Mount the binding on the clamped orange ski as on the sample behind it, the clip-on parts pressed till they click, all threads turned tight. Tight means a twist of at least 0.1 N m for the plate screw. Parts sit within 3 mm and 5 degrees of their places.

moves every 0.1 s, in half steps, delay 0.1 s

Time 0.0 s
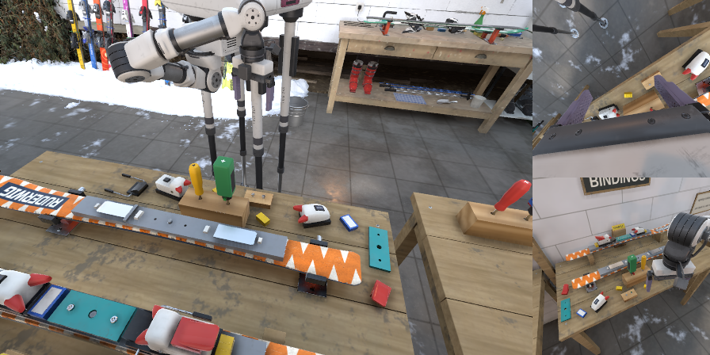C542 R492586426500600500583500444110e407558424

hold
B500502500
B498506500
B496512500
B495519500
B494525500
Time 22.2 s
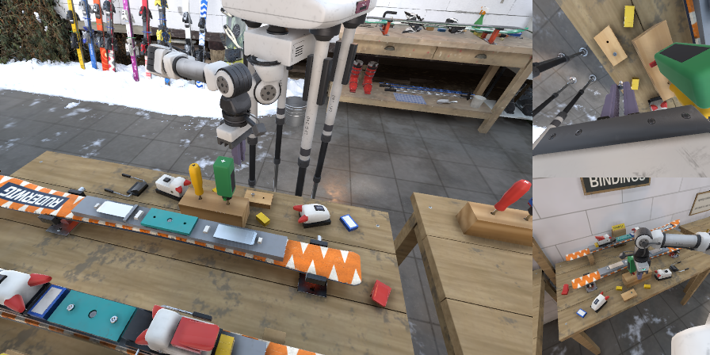C542 R485612387501600500449501414009e420565453

R366502495
R375504462
R390504432
R410504404
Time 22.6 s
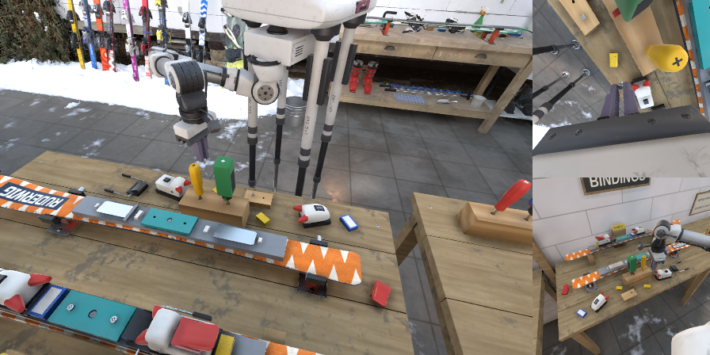C542 R456612386501600500449501414009e415571465

R428504387
R444506376
R452508376
R462514390
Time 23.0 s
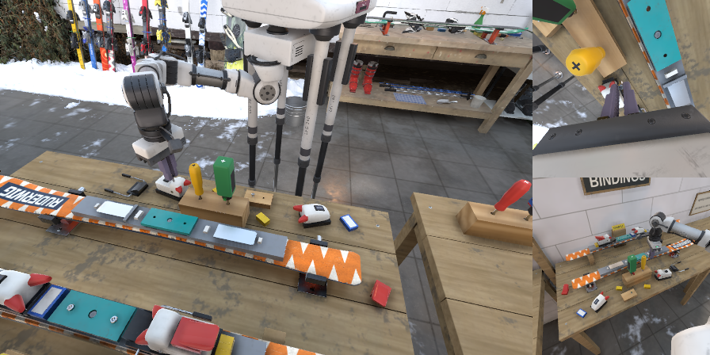C542 R441612368501600501449501414009e418572451

R469518412
R482524441
R491528465
R497522483
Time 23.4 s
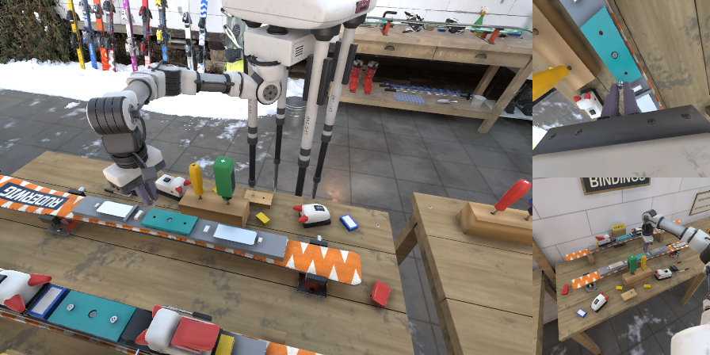C542 R434616347501600501449501414009e424574436

R502512492
R502504498
hold
hold
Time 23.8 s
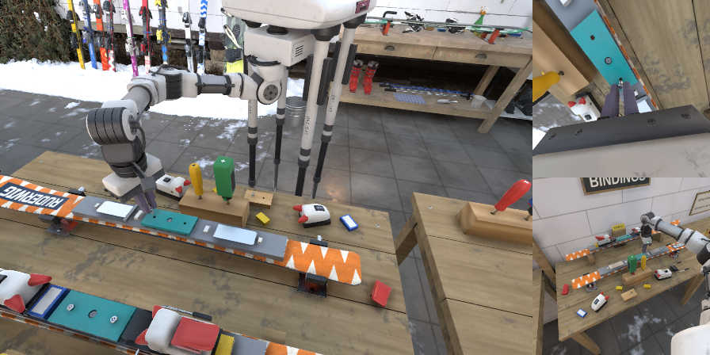C542 R433619345500600500449500414009e425575434

hold
R500508498502500500500
R500514498504500501500
R502518500504500499500
R500514500
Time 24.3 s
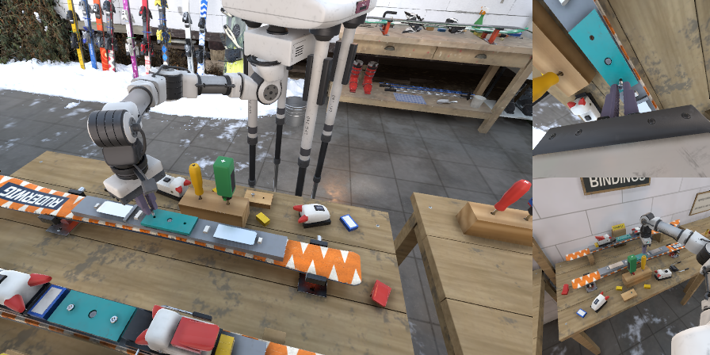C542 R433620345500600501449501414009e425576433

R500512500
R500514500
R500516500
R500514500
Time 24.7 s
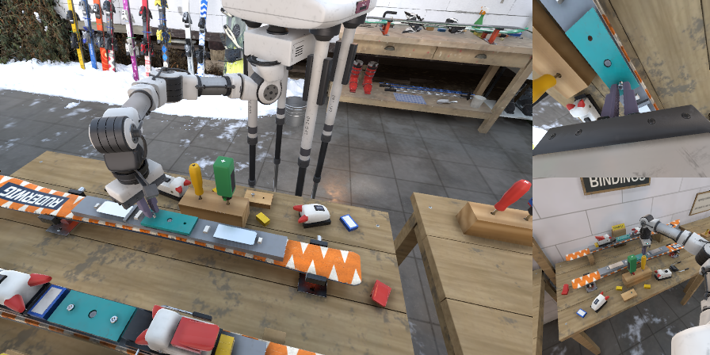C542 R434623345501600502449502414009e425577433

R500512500
R500510500
R500506500500500500500
hold
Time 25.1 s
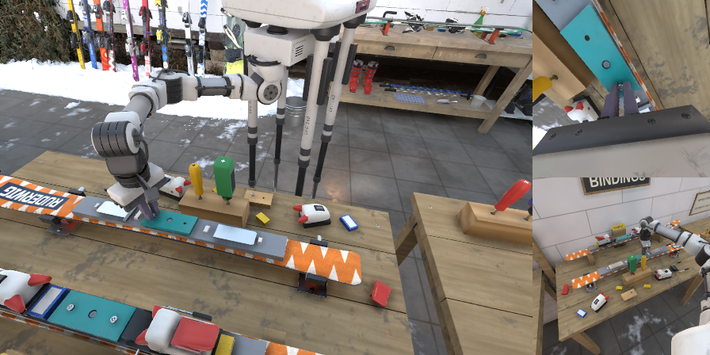C542 R433625345500600502449502414009e425578433

hold
R500506500500500500513
hold
hold
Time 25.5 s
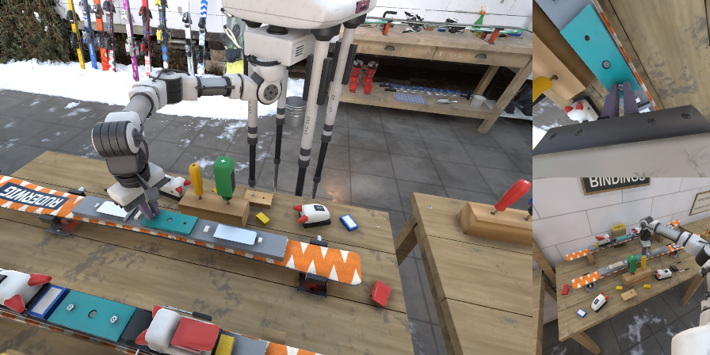C542 R433625345500600502449502414009e425578433

hold
hold
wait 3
R500486500
R502472502500500500503
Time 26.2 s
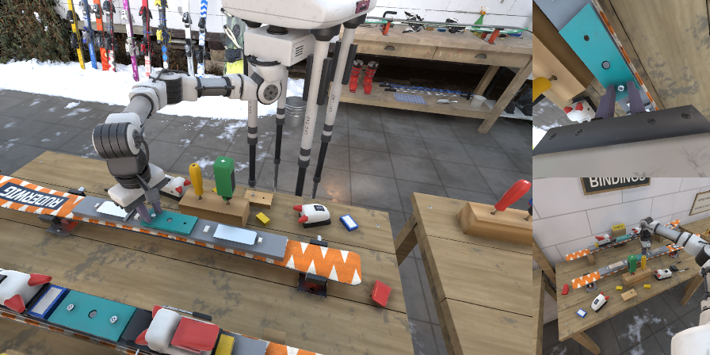C542 R433626345500600502449502414022e425579433

R507464518500498500503
R510470541500496500503e483494533
R517478573500492500500e468498563
R524486599500490500500e461496588
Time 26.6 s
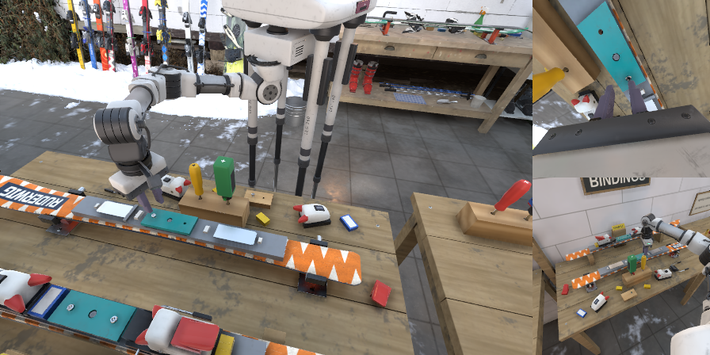C542 R435619350500600502451502413025e423576436

R531488617500488500500e463482607
R535488624500486500500e474462615
R550486621500486500500
R569486610500484498500
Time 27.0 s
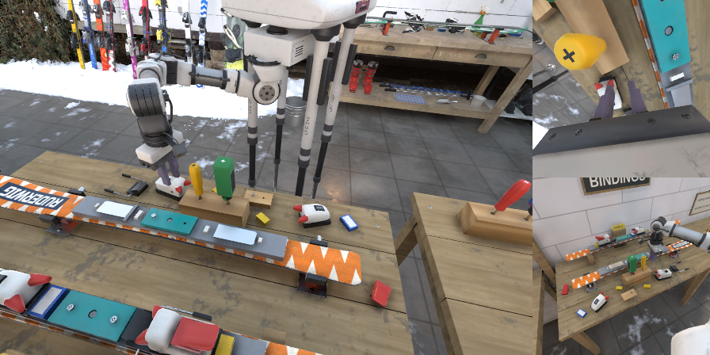C542 R441617374499600501459501409025e416573456

R595488581500482498500
R614488552500482498500
R627486518500484498500
R632486495500486498500
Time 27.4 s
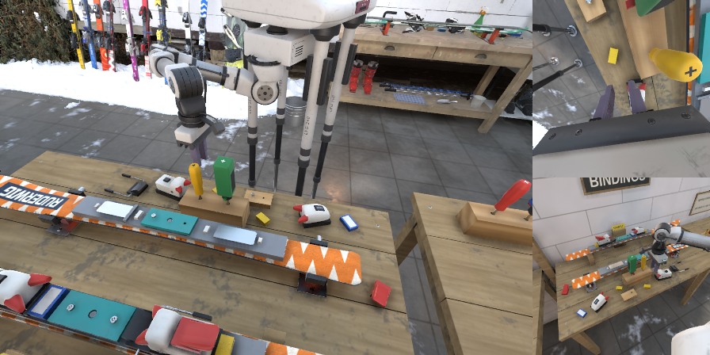C542 R460614389499600500469500405025e415569467

R633490479500486498500e526486403
R628496474500486498500e531492398
R605514475500488498500e531500410
R579534482500492500500
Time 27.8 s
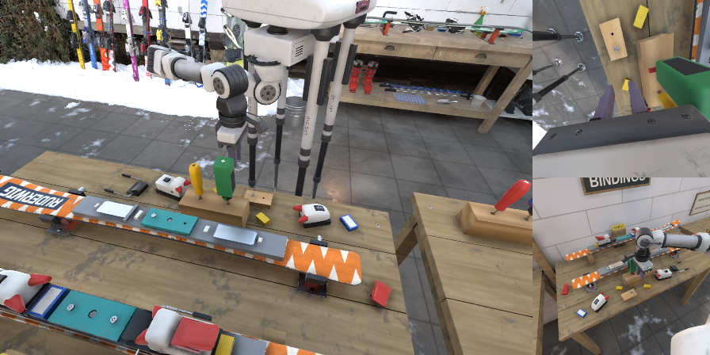C542 R485613385500600500479500402025e420566451

R547554489
R524568495498498498500
R507576497
R500574500
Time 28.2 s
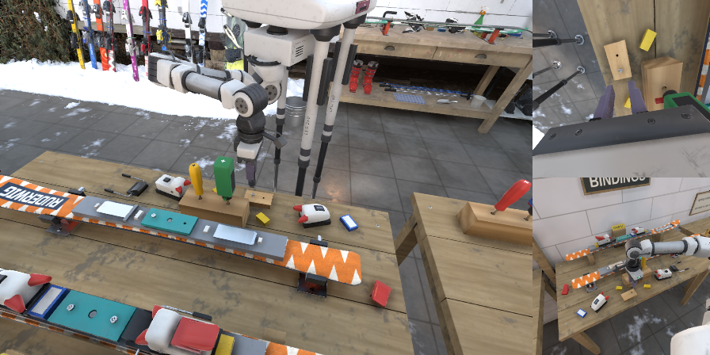C542 R494624384500600500481500402025e424568441

R500560500
R500544500
R500524500
R500512500
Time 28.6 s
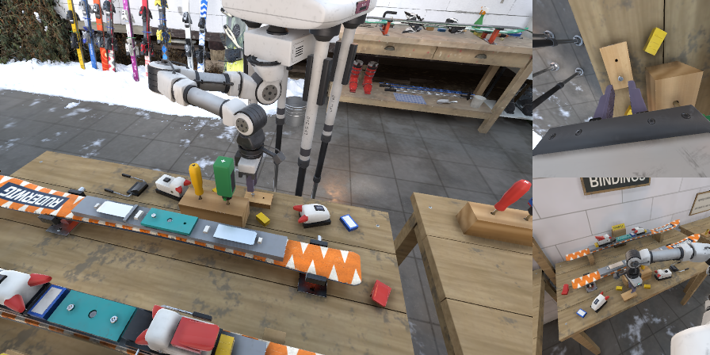C542 R494635384500600500481500402025e422574440

R500504500
hold
hold
R500514502502500500500
R498528502502500498500
